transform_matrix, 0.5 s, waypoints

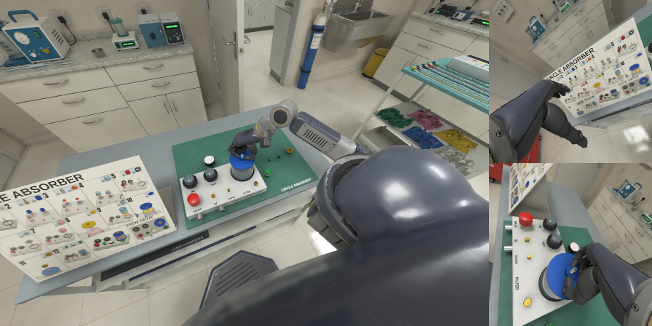R 428 -221 133, -9 10 -99, 74 67 0, 10, tips 18 29 106, 18 63 108, 6 45 64, -10 42 57, -22 41 52. L 319 370 309, 0 0 -100, -100 0 0, 96, tips 15 12 123, 21 -106 124, 4 -106 125, -13 -107 122, -28 -104 102. Base. Head -30 54. Camera 95 -37 629, 51 -30 -81, -50 -86 0
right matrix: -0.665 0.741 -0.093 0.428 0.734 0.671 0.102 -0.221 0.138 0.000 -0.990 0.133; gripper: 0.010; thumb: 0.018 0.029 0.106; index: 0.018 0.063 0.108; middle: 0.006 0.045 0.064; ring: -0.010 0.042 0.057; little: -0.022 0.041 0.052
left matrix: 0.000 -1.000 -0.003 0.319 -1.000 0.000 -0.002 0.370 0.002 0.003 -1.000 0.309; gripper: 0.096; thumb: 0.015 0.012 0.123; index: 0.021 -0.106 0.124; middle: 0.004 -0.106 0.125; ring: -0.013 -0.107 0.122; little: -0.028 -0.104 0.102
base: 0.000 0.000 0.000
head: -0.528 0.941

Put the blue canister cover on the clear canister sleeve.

right matrix: -0.664 0.741 -0.093 0.428 0.735 0.671 0.101 -0.221 0.137 -0.001 -0.991 0.132; gripper: 0.011; thumb: 0.018 0.028 0.107; index: 0.018 0.065 0.108; ring: -0.010 0.041 0.057; little: -0.021 0.041 0.052
